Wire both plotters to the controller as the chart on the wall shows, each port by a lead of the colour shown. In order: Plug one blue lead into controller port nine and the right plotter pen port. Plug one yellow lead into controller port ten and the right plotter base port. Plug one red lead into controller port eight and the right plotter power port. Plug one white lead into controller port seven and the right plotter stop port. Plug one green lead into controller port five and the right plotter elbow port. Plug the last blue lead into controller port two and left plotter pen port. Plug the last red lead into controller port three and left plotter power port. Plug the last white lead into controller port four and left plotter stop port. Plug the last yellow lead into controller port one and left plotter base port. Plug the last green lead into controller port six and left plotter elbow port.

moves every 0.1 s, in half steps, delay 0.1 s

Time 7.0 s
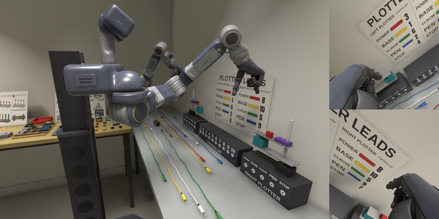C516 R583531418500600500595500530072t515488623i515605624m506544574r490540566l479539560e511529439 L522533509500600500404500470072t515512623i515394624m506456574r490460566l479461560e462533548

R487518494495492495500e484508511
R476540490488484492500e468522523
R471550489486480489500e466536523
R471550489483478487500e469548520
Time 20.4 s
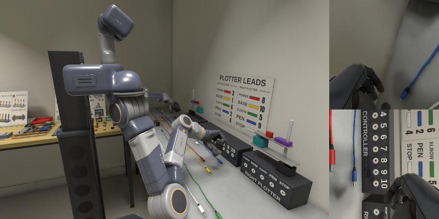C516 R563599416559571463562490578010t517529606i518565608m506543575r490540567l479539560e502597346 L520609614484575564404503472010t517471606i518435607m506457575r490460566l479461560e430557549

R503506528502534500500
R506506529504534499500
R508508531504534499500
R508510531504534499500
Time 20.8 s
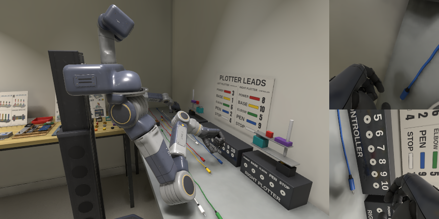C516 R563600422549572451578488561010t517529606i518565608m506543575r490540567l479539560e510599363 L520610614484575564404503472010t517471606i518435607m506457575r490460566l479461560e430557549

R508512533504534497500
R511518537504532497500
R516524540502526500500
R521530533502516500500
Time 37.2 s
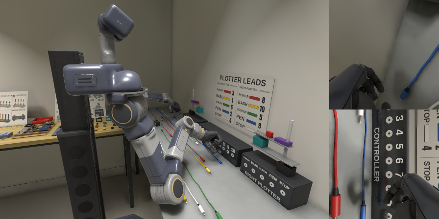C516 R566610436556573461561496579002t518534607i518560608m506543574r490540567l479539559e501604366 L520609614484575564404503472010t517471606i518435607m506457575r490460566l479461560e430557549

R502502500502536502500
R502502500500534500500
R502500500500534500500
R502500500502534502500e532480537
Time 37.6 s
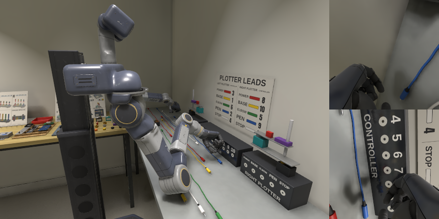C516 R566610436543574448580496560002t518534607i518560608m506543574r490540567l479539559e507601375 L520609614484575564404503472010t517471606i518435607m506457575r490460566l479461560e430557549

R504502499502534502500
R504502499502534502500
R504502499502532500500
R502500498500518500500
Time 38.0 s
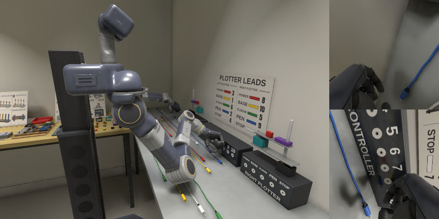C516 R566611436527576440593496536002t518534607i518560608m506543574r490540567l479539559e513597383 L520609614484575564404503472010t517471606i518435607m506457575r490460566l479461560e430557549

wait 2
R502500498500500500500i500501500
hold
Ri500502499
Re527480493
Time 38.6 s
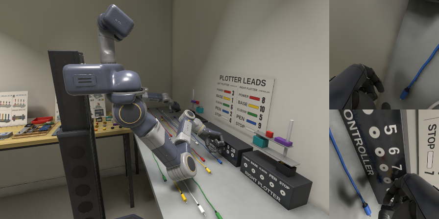C516 R566611436524575439595496532001t517534607i518559608m506543574r490540567l479539559e514596386 L520609613484575564404503472010t517471606i518435607m506457575r490460566l479461560e430557549

R500500500e551460482
Re560448482
Ri499503501e558444485
Re555438489
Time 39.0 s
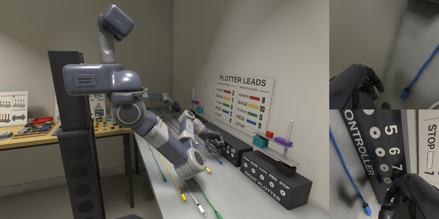C516 R566611436524575439595496532001t517534606i518559607m506543574r490540567l479539559e523589383 L520609613484575564404503472010t517471606i518435607m506457575r490460566l479461560e430557549

Re553432492
Ri499503501e550428496
Re545424501
Ri499503501e538422509
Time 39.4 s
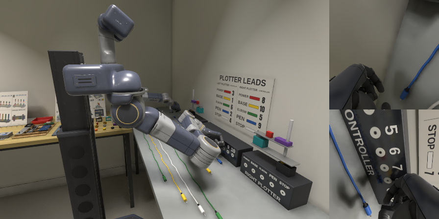C516 R566611436524575439595495532002t517534606i518559607m506543574r490540567l479539559e534575381 L520609614484575564404503472010t517471606i518435607m506457575r490460566l479461560e430557549

Re535416512
Re529416515
Re522416520
Re516412529
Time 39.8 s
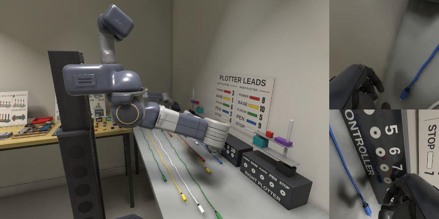C516 R566611436524575439595495532002t517534606i518559608m506543574r490540567l479539559e542558383 L520609614484575564404503472010t517471606i518435607m506457575r490460566l479461560e430557549

Ri499503501e510412531
Re503418534
R502498498e499444527
hold
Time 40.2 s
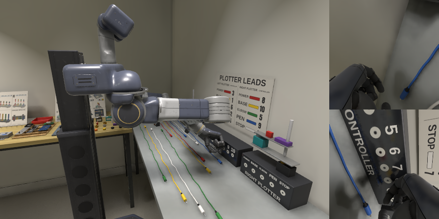C516 R566611436524575439595496532002t517534606i518560608m506543574r490540567l479539559e544539389 L520609614484575564404503472010t517471606i518435607m506457575r490460566l479461560e430557549

hold
hold
hold
R497490494500486500500
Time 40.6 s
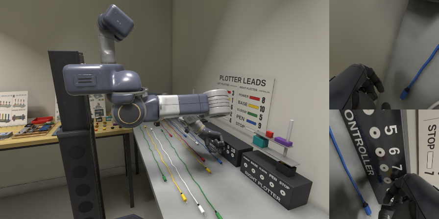C516 R566611436524575439595496532002t517534606i518560608m506543574r490540567l479539559e544536390 L520609614484575564404503472010t517471606i518435607m506457575r490460566l479461560e430557549

R492480491498470500500
R490478490498462500500i500501500
R490480490498462500500i500498499e501464463
R490482492498462498500e499464464
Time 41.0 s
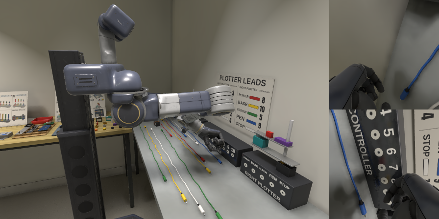C516 R566608435536575444587496549003t517534606i518562609m506543574r490540567l479539559e544532385 L520610614484575564404503472010t517471606i518435607m506457575r490460566l479461560e430557549

R491484494498462498500e498468460
R492484491500464500500i500499500e495468456
R492484491500464500500e493466454
R492486491498462498500e491468455
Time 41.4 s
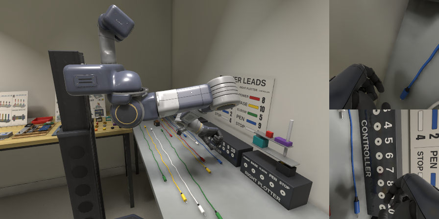C516 R565604434551574455569496572003t518534607i518560608m506543574r490540567l479539559e544524376 L520609614484575564404503472010t517471606i518435607m506457575r490460566l479461560e430557549

R494486491498462498500e488468451
R496486489500464500500e485468446
R497488486500464500500
R504496487500462498500
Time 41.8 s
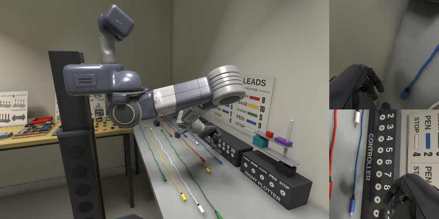C516 R564601433562573471545497589002t518534606i518560608m506543574r490540567l479539559e541516365 L520609614484575564404503472010t517471606i518435607m506457575r490460566l479461560e430557549

R508504488498462498500e481510426
R508508488498464500500
R510510490500464500500
R511510492500462498500
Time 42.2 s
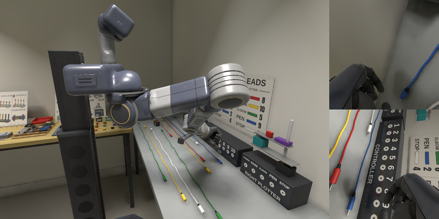C516 R565601432569572489518498598002t518534606i518560608m506543574r490540567l479539559e537516350 L520610613484575564404503472010t517471606i518435607m506457575r490460566l479461560e430557549

R511512494500462498500
R513512493500462500500
R515514495500464500500
R519518494498466500500
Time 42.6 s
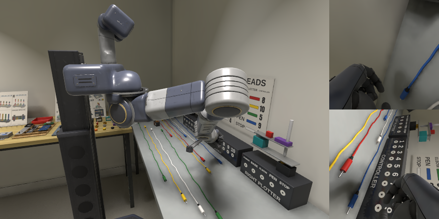C516 R568604432570571509489499599002t518534607i518560608m506543574r490540567l479539559e533519340 L520609614484575564404503472010t517471606i518435607m506457575r490460566l479461560e430557549

R526522495498470500500
R532526496500484500500
R534526495
R520516498
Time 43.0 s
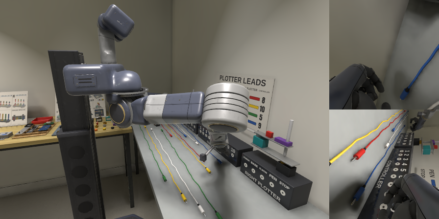C516 R573608431567571521469500595002t518534606i518560608m506543574r490540567l479539559e531526335 L520609613484575564404503472010t517471606i518435607m506457575r490460566l479461560e430557549

hold
hold
hold
hold
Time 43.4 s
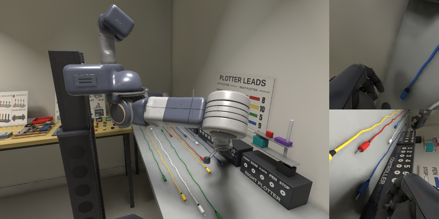C516 R577611431567571522469500595002t518534607i518560608m506543574r490540567l479539559e532529335 L520609614484575564404503472010t517471606i518435607m506457575r490460566l479461560e430557549

R493498516500498500500
R486498533
R483498538
R486498531
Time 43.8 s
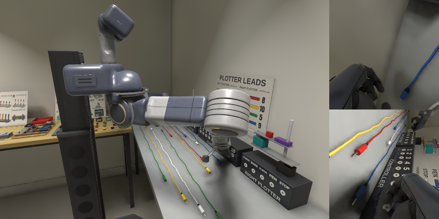C516 R576611434567571522468500595002t518534607i518560608m506543574r490540567l479539559e534528338 L520609613484575564404503472010t517471606i518435607m506457575r490460566l479461560e430557549

R491498516502500498500
hold
hold
hold
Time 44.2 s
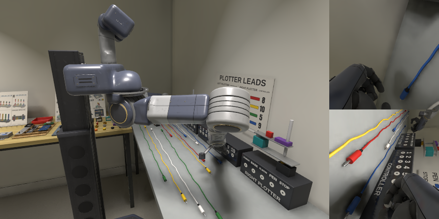C516 R574611440567570523468500595002t518534607i518560608m506543574r490540567l479539559e536528342 L520609614484575564404503472010t517471606i518435607m506457575r490460566l479461560e430557549

R509516502
R520532506500500502500
R517534505
R512530500
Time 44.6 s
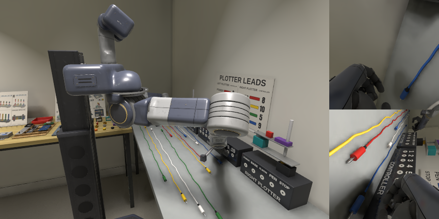C516 R576615441567571523468500595002t518534607i518560608m506543574r490540567l479539559e536532343 L520609614484575564404503472010t517471606i518435607m506457575r490460566l479461560e430557549

R514528497
R511524496l500499501
R507514495
R501506494
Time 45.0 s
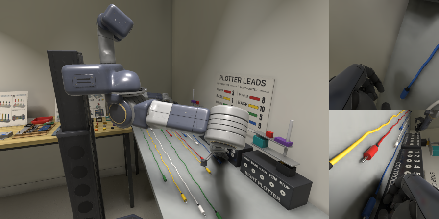C516 R576620441567570524467499594002t518534607i518560608m506543574r490540567l479539559e536540342 L520609613484575564404503472010t517471606i518435607m506457575r490460566l479461560e430557549

R490502492
R479500488
R473498487
R475494489l500501500
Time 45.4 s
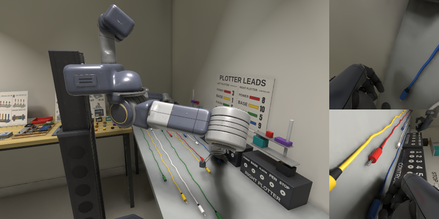C516 R575621440567571523468500595002t517534606i518560608m506543574r490540567l479538560e536540341 L520610614484576564404503472010t517471606i518435607m506457575r490460566l479461560e430557549

R487484494
R500474498
R496464499
R485458497
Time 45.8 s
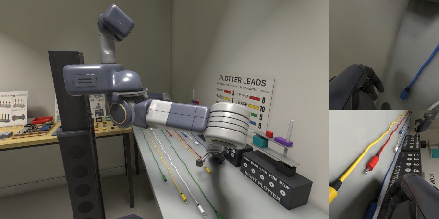C516 R571618438567571523468500595002t517534606i518560608m506543574r490540567l479539560e535536340 L520609614484575564404503472010t517471606i518435607m506457575r490460566l479461560e430557549

R483468495500510500500
R487482496500520500500e509468523
R492492500502528502500
R494496501502534502500
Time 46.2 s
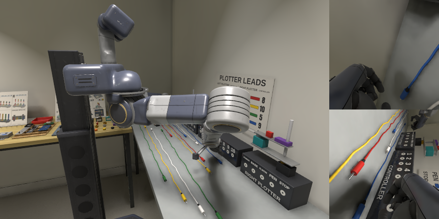C516 R569612438568571519473500596002t517534606i518560608m506543574r490540567l479539560e535527342 L520609613484575564404503472010t517471606i518435607m506457575r490460566l479461560e430557549

R494498499500534502500
R493496497500534500500
R495496497502534500500
R496496499502534500500e516508538
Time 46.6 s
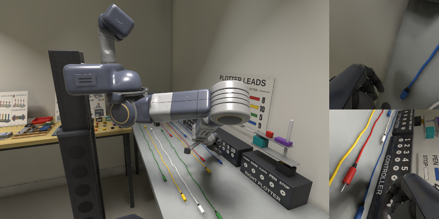C516 R568611437570572500501498600002t517534606i518560608m506543574r490540567l479539560e539526349 L520610614484575564404503472010t517471606i518435607m506457575r490460566l479461560e430557549

R496496499502536500500
R496496499502536502500
R496496499500534502500
R496496499500534500500e513516544
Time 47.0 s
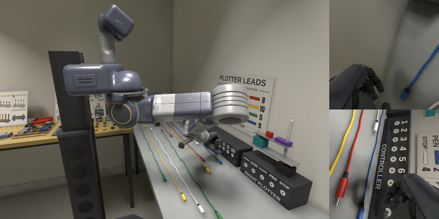C516 R567610437568572485525497597002t517534606i518560608m506543574r490540567l479539560e542529356 L520609614484575564404503472010t517471606i518435607m506457575r490460566l479461560e430557549

R496498499502534500500
R496498501502534500500
R498498500500534502500e507522546
R500498500500534502500
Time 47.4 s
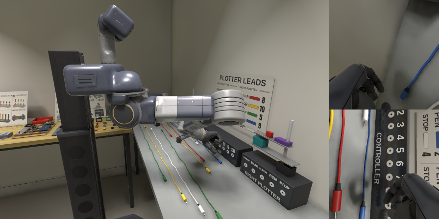C516 R566610436560573467552496585002t517534606i518560608m506543574r490540567l479539560e544534365 L520609614484575564404503472010t517471606i518435607m506457575r490460566l479461560e430557549

R502500500502534500500
R502502500502534500500e503518544
R502502500500534502500
R504500499500534502500
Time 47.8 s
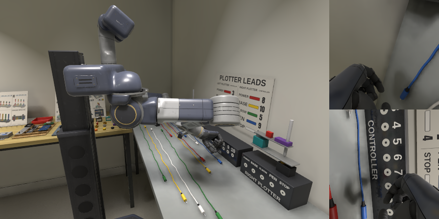C516 R566610436548574453573496568002t517534606i518560608m506543574r490540567l479539560e545538374 L520609614484575564404503472010t517471606i518435607m506457575r490460566l479461560e430557549

R502502500502536500500
R502502500502536500500
R504502499500534502500
R504502499500530502500
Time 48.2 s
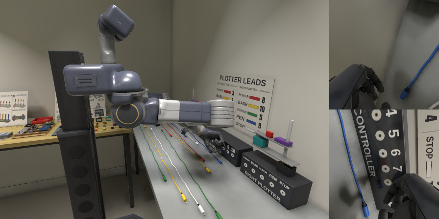C516 R566611436533575443589496546002t517534606i518560608m506543574r490540567l479539560e544543382 L520609614484575564404503472010t517471606i518435607m506457575r490460566l479461560e430557549

R502502498502518500500
hold
hold
R497488494498484498500e504480487
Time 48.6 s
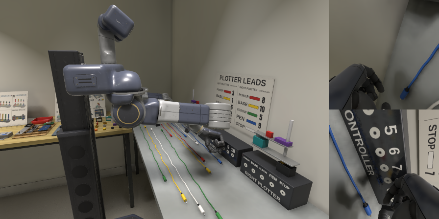C516 R566611436524576439595496532002t517534606i518559608m506543574r490540567l479539560e544546386 L520609614484576564404503472010t517471606i518435607m506457575r490460566l479461560e430557549

R495478493498468498500e506468468
R490476492500464498500e505468462
R490480492500462498500e503470461
R490482492498462500500
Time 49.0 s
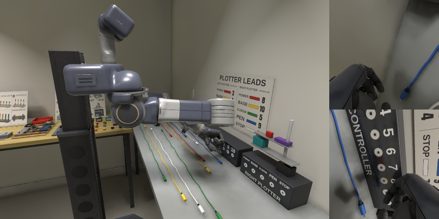C516 R566608435536575444587496550002t517534606i518560608m506543574r490540567l479539560e545541380 L520610614484575564404503472010t517471606i518435607m506457575r490460566l479461560e430557549

R492482491498462500500
R494484491498464498500
R493484493500464498500e495466452
R493484493500462498500e491462453
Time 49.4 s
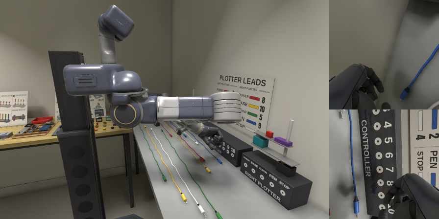C516 R565604434551573455569496573002t517534606i518560608m506543574r490540567l479539560e545534370 L520609614484575564404503472010t517471606i518435607m506457575r490460566l479461560e430557549

R494484491498462498500
R496486489498464500500
R497488486500464500500
R503496485500462498500
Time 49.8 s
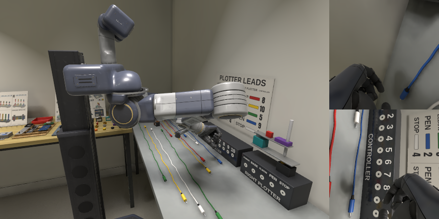C516 R564600434563572471545497589002t517534606i518560608m506543574r490540567l479539560e542526358 L520609614484575564404503472010t517471606i518435607m506457575r490460566l479461560e430557549

R508504486500462498500e475478446
R508508490500464500500
R509510492498464500500
R511510492498462498500
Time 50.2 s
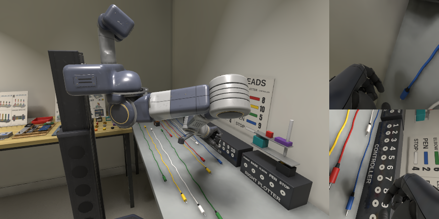C516 R565601432569571487521497598002t517534606i518560608m506543574r490540567l479539560e537521346 L520609613484575564404503472010t517471606i518435607m506457575r490460566l479461560e430557549

R513512491500462498500
R513512493500462500500
R515514495500464500500
R519518494500466500500
